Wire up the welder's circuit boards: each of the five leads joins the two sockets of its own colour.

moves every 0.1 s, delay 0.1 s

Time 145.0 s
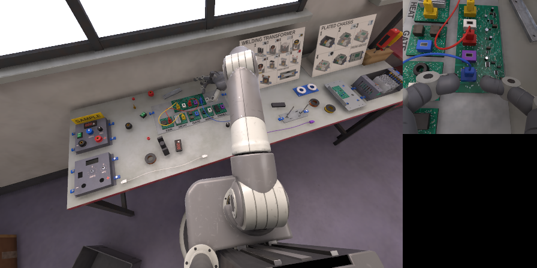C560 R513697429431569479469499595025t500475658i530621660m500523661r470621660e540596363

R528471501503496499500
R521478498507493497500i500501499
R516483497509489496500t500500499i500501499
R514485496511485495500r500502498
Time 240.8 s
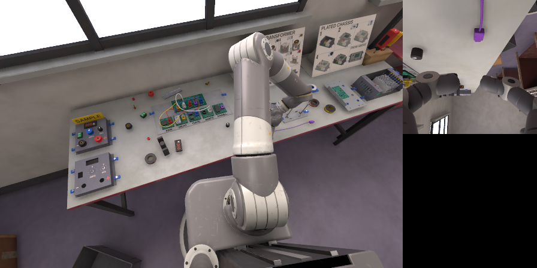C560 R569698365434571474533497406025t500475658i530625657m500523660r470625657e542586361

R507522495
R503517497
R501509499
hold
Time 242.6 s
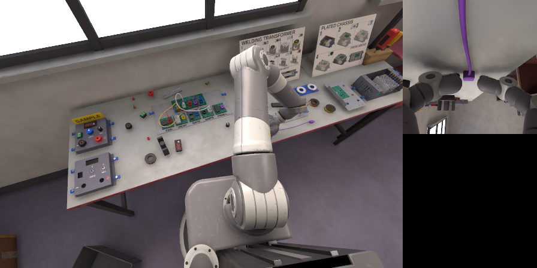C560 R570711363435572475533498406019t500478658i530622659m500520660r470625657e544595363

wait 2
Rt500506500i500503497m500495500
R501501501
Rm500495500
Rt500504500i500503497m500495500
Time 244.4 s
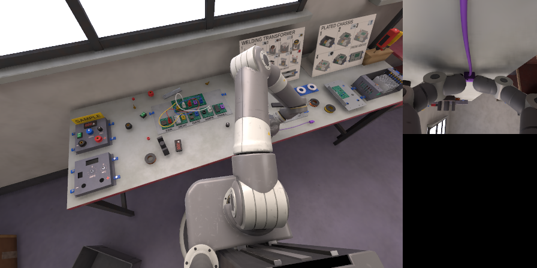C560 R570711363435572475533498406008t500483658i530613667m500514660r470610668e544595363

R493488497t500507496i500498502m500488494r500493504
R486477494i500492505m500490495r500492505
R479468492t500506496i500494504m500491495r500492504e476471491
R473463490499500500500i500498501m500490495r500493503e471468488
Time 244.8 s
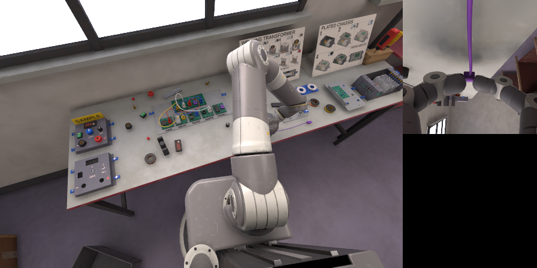C560 R564702361435572476533498406008t500483658i530604673m500514660r470601674e537586361

R467461487497502500500t500507496m500489494r500495502
R464462486494505499500t500508495i500505497m500487493r500497501
R465466486491509497500t500509495m500486492r500498501
R465469487487513496500t500510494m500484491
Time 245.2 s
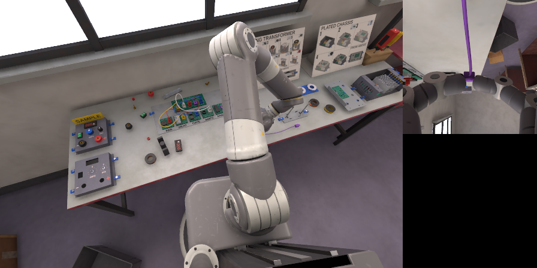C560 R549686355435572476524489404008t500483658i530606672m500514660r470596675e524569351

R463470486485516496500t500511494m500483490e475467471
R460470486483518495500m500482490e474467467
R457470485481520494500t500512493e476465461
R456472485480521494500e480465458
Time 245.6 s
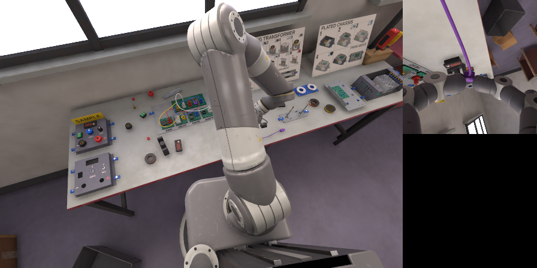C560 R531672348435572476495464407007t500483658i530608670m500513660r470595676e512553335

R455474486480522494500e484467455
R455476487479523494500e489469454
R455477489479523493500e494472454
R456479492479522493500e498475456
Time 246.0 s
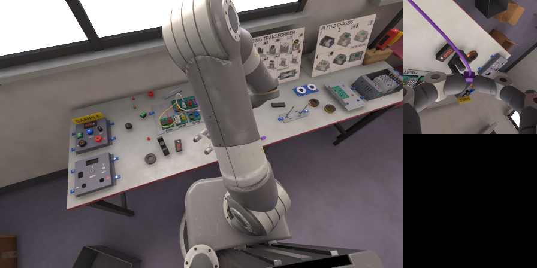C560 R511661342434572477460441430007t500483658i530608670m500513660r470595676e506539314

R456481496479523494500e501480461
R457483504479523494500e502487470
R458485514479523494500
R465489526479523494500
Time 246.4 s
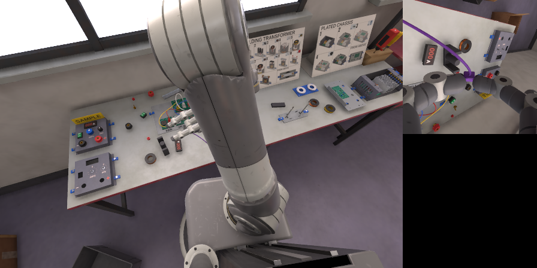C560 R491654344434571477435430471007t500483658i530608670m500513660r470595676e507532300

R475493537479523494500
R486497545479523494500
R494500549479523494500e489519532
R500503550479524494500e492522536
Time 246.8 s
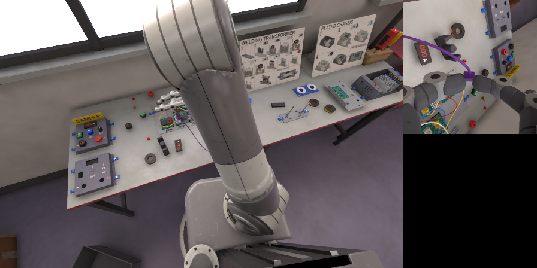C560 R483652362433571477425436519007t500483658i530608670m500513660r470595676e503538308

R504506551479524494500e498523537
R507507552479523494500e503524539
R509508553480523494500e507525539
R511510553480523494500e510527539
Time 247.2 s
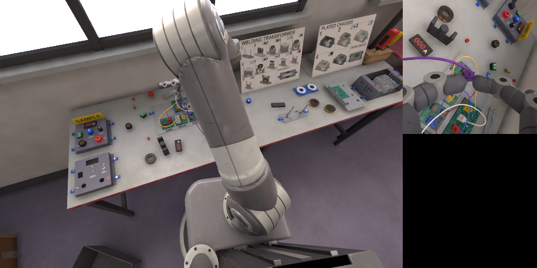C560 R485654385433571477434457562007t500483658i530608670m500513660r470595676e503548325

R513512553481522494500
R514515551482520495500
R514517548484519495500
R514519545486517496500
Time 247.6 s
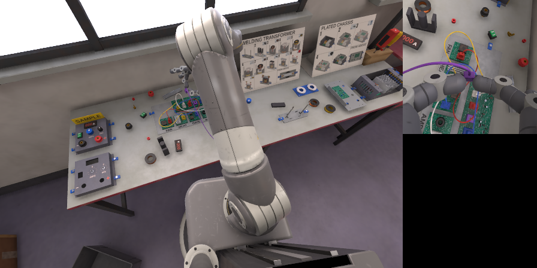C560 R491660408433570478455485588007t500483658i530608670m500513660r470595676e510562342

R513522540488515497500
R512528536492511497500
R511534531496506498500
R508537524
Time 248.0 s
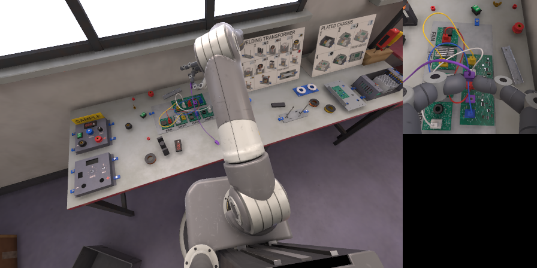C560 R496672424432570478469500595007t500483658i530608670m500513660r470595676e519578355

R506535515e505533515
R504529508
R502522503
R501514501t500510494m500485491r500499501
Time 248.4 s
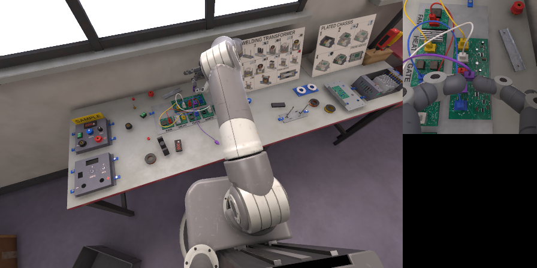C560 R497685428432570478469500595007t500483658i530608670m500514660r470595676e521590359

Rt500507496i500499500m500490494r500498501
Rt500506497m500492496
Rr500499500
Ri500496502r500501500
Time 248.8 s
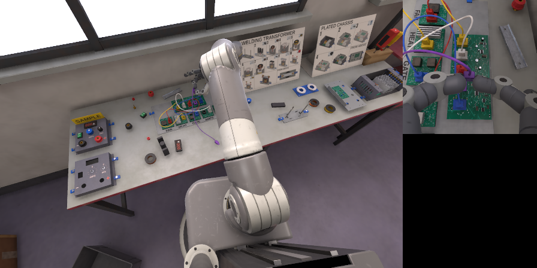C560 R497687429432570479470499595007t500483659i530607671m500514661r470593677e520591360

R500505500t500509495m500487493r500504498
R500515499t500512493i500495503m500482489
R501522499500500501500t500512492i500496502m500481488r500501499
R501524500t500513492i500496502m500480488r500499500
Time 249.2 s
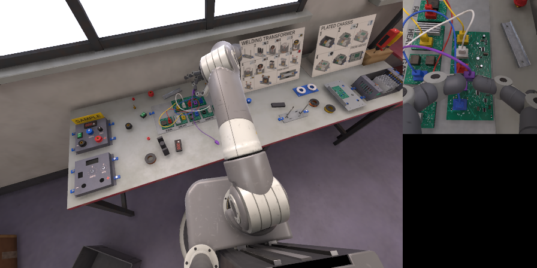C560 R497692428432570479469499595007t500483659i530601674m500514661r470596675e521594361

R501521498r500499501
R502515495i500497501
R503508493
R503504493i500497501r500499500
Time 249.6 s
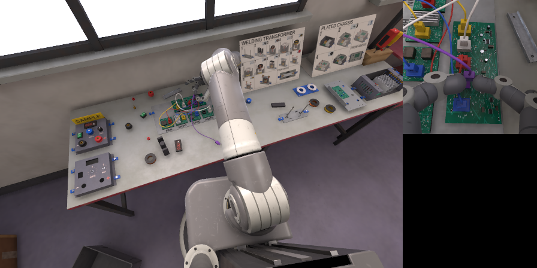C560 R498699426431570479470499595007t500483659i530597675m500514661r470596676e521598362

R502501495
hold
hold
hold
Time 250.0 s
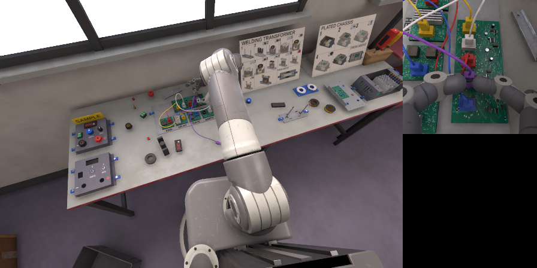C560 R499700425431570479470499595007t500483659i530596676m500514661r470595676e520597361

hold
R500503500
R500506500499499500500
R500506500
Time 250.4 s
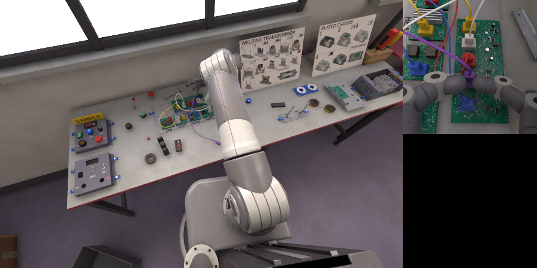C560 R498701425432570478469499595007t500483659i530596676m500514661r470595676e521598362

R501504500
R500502500
R500501500
hold
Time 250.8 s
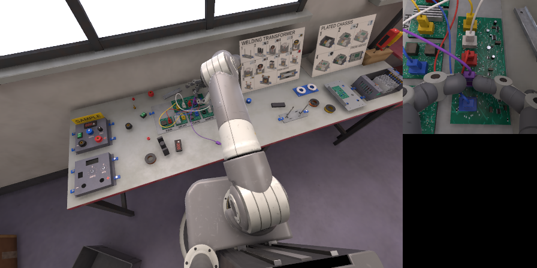C560 R499702425432570478469500595007t500483659i530596676m500514661r470595676e521600362

hold
R500501500
R500502500
R500503500t500514491i500499501m500478486
R500504500t500517489m500475483
R499504499t500519488m500471480
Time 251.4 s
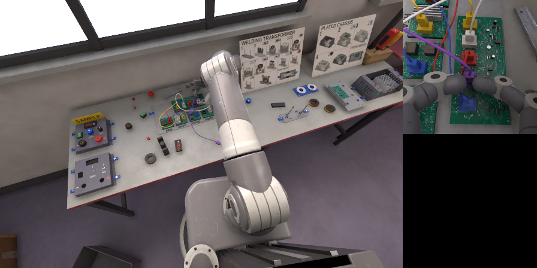C560 R499702426432570478469499595007t500483659i530596676m500514661r470595676e521600362

R499504499t500521486i500499500m500468477
Rt500523484m500465473
Rt500525482m500463470
hold
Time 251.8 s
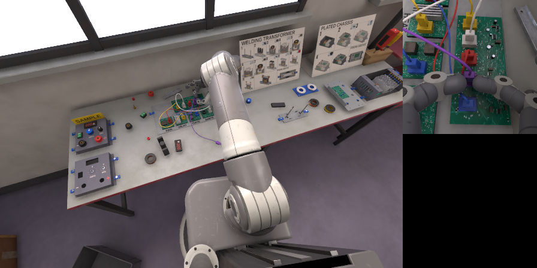C560 R498703426432570478469499595007t500483659i530594676m500514661r470595676e521600362

hold
R500502500
R501500500
hold
R500501499t500526481m500462469
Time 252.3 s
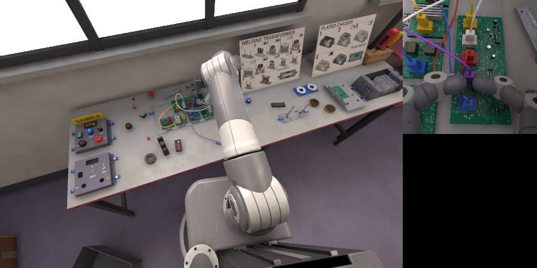C560 R499702425432570478469500595007t500484659i530594676m500514661r470595676e521600362

R500502499t500524483m500465473r500499501
R499504500t500526481m500462469
R499506499
R498507499
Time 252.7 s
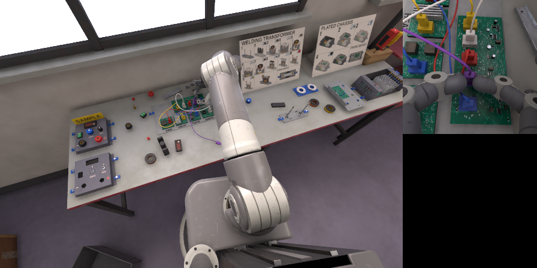C560 R499703426432570478469499595007t500484659i530594676m500514661r470594677e521600362

hold
hold
R499504500
R500501500
R500500500499499500500
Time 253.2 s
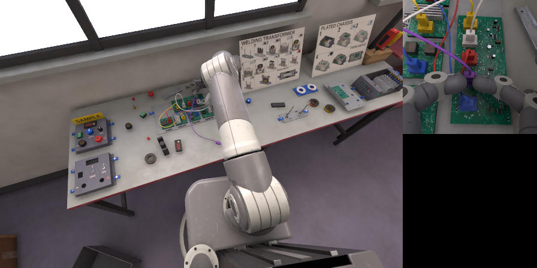C560 R499702425432570478469499595007t500484659i530594676m500514661r470594677e521600362

R500499500498498499500
R500499500498498499500
Rt500524483i500498501m500465473r500499500
R500500499499499500500t500521486i500493503m500468478r500494502
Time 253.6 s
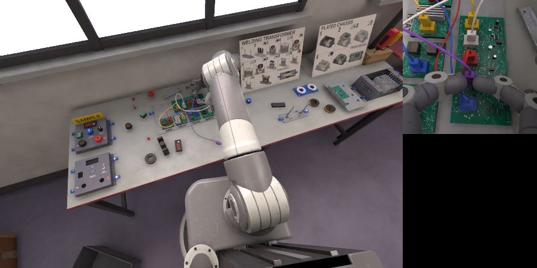C560 R499702425433570475467502594007t500484660i530594676m500514661r470593677e522601362

Rt500517488i500492503m500473482r500493503
Rt500515490i500495502m500476486r500496502
Rt500518488i500502499m500473483r500501499
Rt500520486i500505498m500470479r500504498
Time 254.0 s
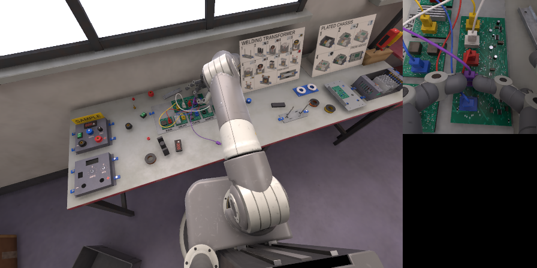C560 R499702425433570474466503594007t500484660i530588679m500514661r470588679e522601363

Rt500522484i500505498m500467476r500505498
R499501500t500525481i500504498m500463470r500504498
R499501500499498500500t500526479m500461468r500503499
R500501501497496499500
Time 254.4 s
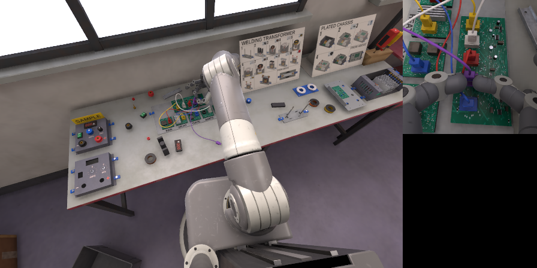C560 R499702425433569473465503594007t500484660i530593677m500514661r470593677e523602363

Ri500501500
R500502500
hold
R500504500
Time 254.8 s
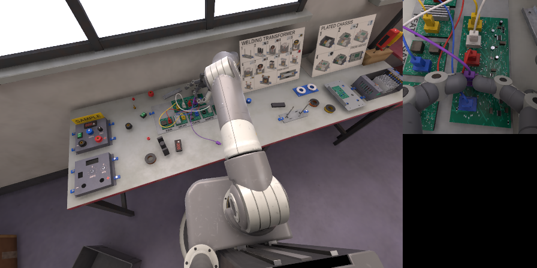C560 R499702425435569470463505593007t500484660i530594676m500513661r470594676e524604364

R499505499
R499505499
hold
hold
